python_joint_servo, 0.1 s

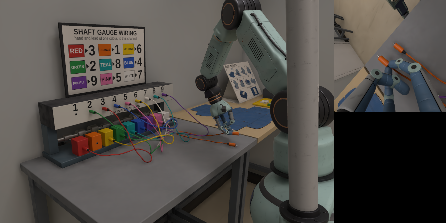R joints 29 33 104 -18 60 -30, 294 -267 899, -49 -11 -87, 85 19 -50, 14, tips 0 27 100, 8 0 143, -9 0 143. Torso joints 272. Base. Camera -174 737 1295, 62 -74 -27, -77 -64 1
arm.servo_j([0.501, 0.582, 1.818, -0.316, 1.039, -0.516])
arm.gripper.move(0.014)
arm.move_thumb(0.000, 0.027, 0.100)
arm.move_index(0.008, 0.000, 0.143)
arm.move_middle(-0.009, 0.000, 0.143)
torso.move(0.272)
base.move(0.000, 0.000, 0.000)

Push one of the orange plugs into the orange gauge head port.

arm.servo_j([0.446, 0.467, 1.843, -0.352, 1.109, -0.585])
arm.gripper.move(0.000)
arm.move_index(-0.005, -0.001, 0.136)
arm.move_middle(0.004, -0.001, 0.136)
